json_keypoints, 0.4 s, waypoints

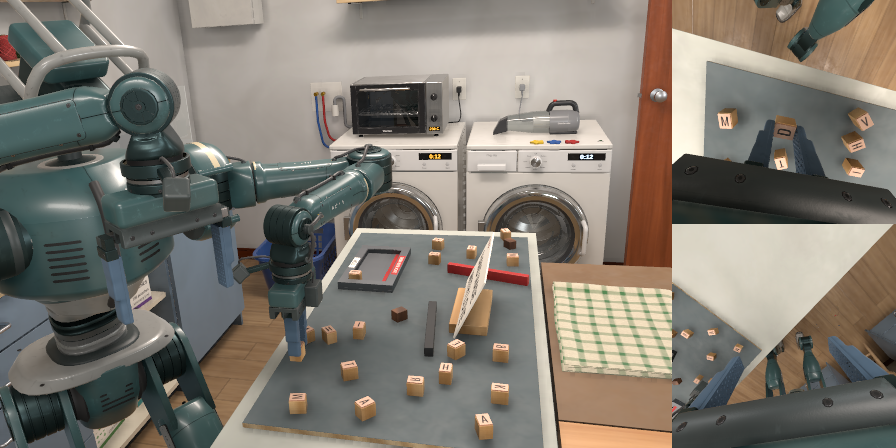R 479 -44 1174, 0 0 -100, 0 -100 0, 110. L 320 213 936, -1 -1 -100, -59 81 0, 25. Base. Camera 1075 -293 1456, -74 59 -33, 64 76 -7
{"right": {"points": [478.8, -44.4, 1294.0, 478.8, 20.7, 1174.1, 478.7, -109.3, 1174.0]}, "left": {"points": [321.8, 214.6, 1056.2, 307.1, 231.6, 936.2, 333.7, 195.3, 936.2]}, "base": [0.0, 0.0, 0.000]}

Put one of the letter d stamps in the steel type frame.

{"right": {"points": [478.4, -43.9, 1294.4, 478.5, 21.1, 1174.5, 478.5, -108.9, 1174.4]}, "left": {"points": [313.6, 343.3, 1071.0, 294.9, 351.7, 951.2, 329.0, 332.8, 950.9]}, "base": [-0.2, 0.1, 0.000]}
